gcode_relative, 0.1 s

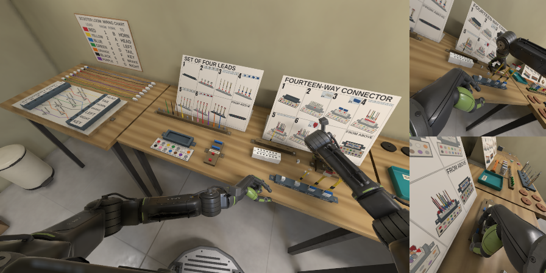R 541 -466 818, 33 -11 -94, -29 -96 2, 13, tips 17 27 107, 17 67 108, 7 44 74, -10 40 66, -21 39 59. L 350 -192 856, -16 -91 -37, -99 17 0, 7, tips 15 -31 124, 15 -63 125, 7 -43 74, -10 -41 65, -21 -39 60. Base. Head 6 49. Camera 101 6 1426, 65 7 -75, 10 -99 0

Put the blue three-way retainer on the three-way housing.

T1 G91 G1 X0.0 Y-0.4 Z-2.2 A0.0 B0.0 C0.0 S13.2
